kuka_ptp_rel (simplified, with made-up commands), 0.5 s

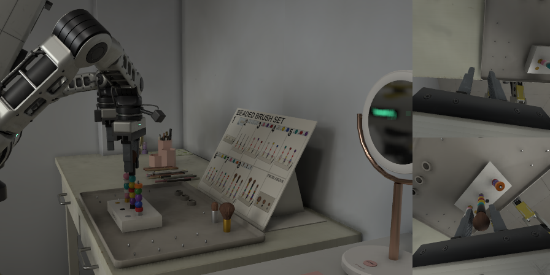R joints 136 9 -121 99 -44 68 96, 380 -3 899, 0 0 -100, -48 -88 0, 34. L joints 126 65 -107 120 -69 97 -130, 353 266 907, 1 0 -100, -7 -100 0, 30. Torso joints 241. Base. Camera 227 -1116 1147, 30 94 -16, 95 -30 0

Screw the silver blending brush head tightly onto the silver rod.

R: PTP_REL {A1 -8.67, A2 3.98, A3 10.05, A4 -0.06, A5 -9.95, A6 7.60, A7 -52.79}
L: PTP_REL {A1 -0.03, A2 0.09, A3 -0.02, A4 0.08, A5 -0.06, A6 -0.04, A7 -0.01}
